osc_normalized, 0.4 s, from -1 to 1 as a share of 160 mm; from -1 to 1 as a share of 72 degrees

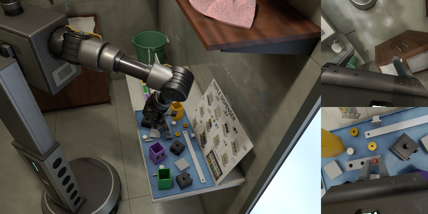R 264 -544 898, 27 -31 -91, -75 -66 0, 22. L 540 329 1261, 0 0 -100, 0 100 0, 110. Camera -493 -888 1941, 62 32 -72, 47 -88 1

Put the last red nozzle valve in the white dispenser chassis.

[0.003, -0.002, -0.055, 0.000, 0.000, 0.000, 0.59, 0.000, 0.000, 0.000, 0.000, 0.000, 0.000, -1.00]
